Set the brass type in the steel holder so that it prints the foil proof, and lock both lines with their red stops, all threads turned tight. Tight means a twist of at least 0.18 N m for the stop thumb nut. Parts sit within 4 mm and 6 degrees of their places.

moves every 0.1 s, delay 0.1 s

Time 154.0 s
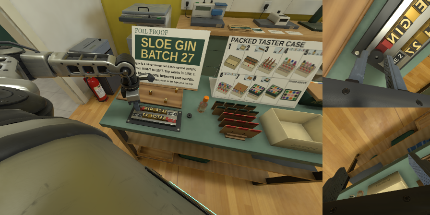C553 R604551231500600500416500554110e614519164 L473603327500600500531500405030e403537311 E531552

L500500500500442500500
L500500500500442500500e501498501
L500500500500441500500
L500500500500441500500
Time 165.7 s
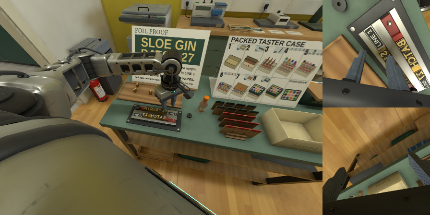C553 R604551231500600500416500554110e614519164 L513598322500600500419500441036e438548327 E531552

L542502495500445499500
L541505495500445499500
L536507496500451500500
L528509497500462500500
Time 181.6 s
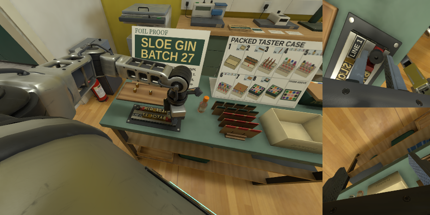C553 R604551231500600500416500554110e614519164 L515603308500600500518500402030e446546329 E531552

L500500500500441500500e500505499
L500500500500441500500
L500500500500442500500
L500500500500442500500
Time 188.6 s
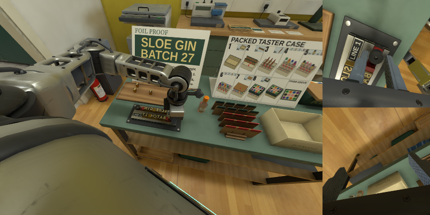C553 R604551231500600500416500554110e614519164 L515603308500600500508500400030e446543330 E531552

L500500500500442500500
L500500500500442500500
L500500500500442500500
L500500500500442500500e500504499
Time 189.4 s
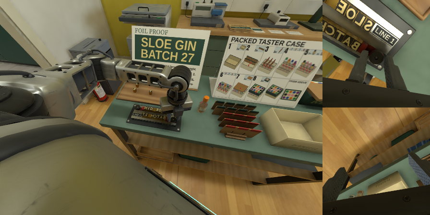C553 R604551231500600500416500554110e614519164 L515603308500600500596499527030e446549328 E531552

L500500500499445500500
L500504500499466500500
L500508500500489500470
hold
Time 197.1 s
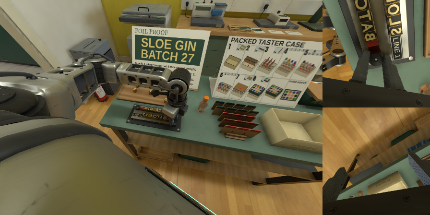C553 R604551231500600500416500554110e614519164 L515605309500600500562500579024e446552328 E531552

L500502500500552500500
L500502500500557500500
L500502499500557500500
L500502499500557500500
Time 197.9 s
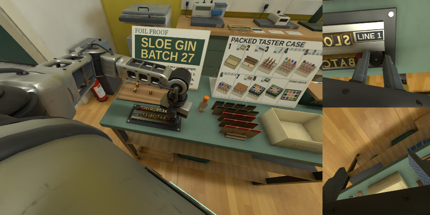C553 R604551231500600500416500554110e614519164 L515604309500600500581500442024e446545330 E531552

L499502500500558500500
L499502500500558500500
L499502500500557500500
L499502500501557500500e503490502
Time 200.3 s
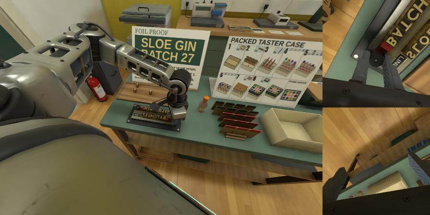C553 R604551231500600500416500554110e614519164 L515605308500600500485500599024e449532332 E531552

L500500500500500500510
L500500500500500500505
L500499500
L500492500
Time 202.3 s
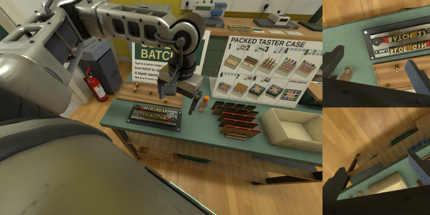C553 R604551231500600500416500554110e614519164 L514574306500600500420500560110e447517331 E531552

hold
hold
hold
hold
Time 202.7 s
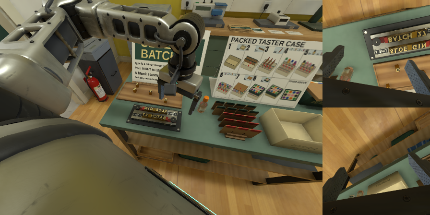C553 R604551231500600500416500554110e614519164 L514574306500600500420500560110e447517331 E531552

done
